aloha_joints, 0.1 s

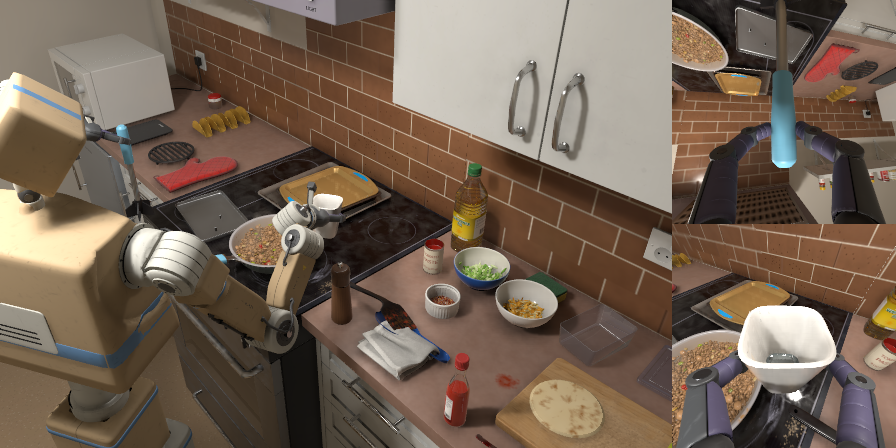R joints 21 19 10 110 -46 -63 138, 568 -359 1106, 88 -3 -47, -3 -100 0, 62, tips 0 -39 146, 0 40 146. L joints 129 44 -106 120 -58 -18 59, 518 201 1279, 79 -25 -57, 30 95 0, 22, tips 0 19 145, 0 -19 146. Torso joints 611. Base. Camera -653 -816 1946, 78 27 -56, 31 -95 -3
[2.256, 0.775, -1.842, 2.101, -1.007, -0.314, 1.023, 0.17, 0.000, 0.019, 0.145, 0.000, -0.019, 0.146, 0.375, 0.329, 0.175, 1.927, -0.806, -1.101, 2.414, 0.49, 0.000, -0.039, 0.146, 0.000, 0.040, 0.146, 0.611, 0.000, 0.000, 0.000]

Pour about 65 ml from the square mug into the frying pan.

[2.258, 0.775, -1.841, 2.102, -1.008, -0.313, 1.024, 0.06, 0.000, -0.010, 0.130, 0.000, 0.024, 0.118, 0.388, 0.344, 0.308, 1.938, -0.921, -1.131, 2.471, 0.38, 0.000, -0.003, 0.134, 0.000, -0.011, 0.126, 0.611, 0.000, 0.000, 0.000]
